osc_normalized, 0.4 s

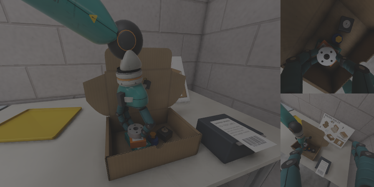R 398 -226 440, 72 38 -59, 63 -70 32, 126, tips 0 -75 146, 12 74 147, -12 74 147. L 457 5 68, 9 -8 -99, -65 -76 0, 41, tips 0 29 145, 12 -29 146, -12 -29 146. Base. Camera 201 -2 275, 94 -2 -35, -2 -100 0

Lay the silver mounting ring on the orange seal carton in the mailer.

[0.000, 0.000, 0.000, 0.000, 0.000, 0.000, -1.00, 0.000, 0.000, 0.000, 0.000, 0.000, 0.000, 0.000, 0.000, 0.000, 0.000, 0.000, 0.000, 0.000, 0.000, 0.000, 0.24, 0.000, 0.156, 0.040, 0.000, -0.133, 0.027, 0.000, -0.127, 0.025, 0.000, 0.000, 0.000]
